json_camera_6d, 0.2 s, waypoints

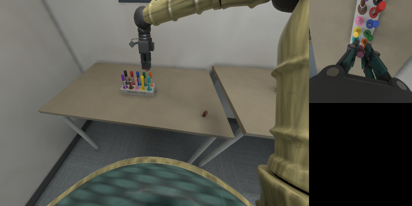R -50 -234 647, 1 69 72, 19 -71 68, 17. Base. Camera 518, 0 -69 -72
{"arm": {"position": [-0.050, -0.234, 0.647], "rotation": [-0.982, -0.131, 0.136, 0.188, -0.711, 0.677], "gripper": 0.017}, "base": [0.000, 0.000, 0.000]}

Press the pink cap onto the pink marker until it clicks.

{"arm": {"position": [-0.102, -0.220, 0.650], "rotation": [-0.987, -0.118, 0.110, 0.161, -0.713, 0.682], "gripper": 0.001}, "base": [0.000, 0.000, 0.000]}
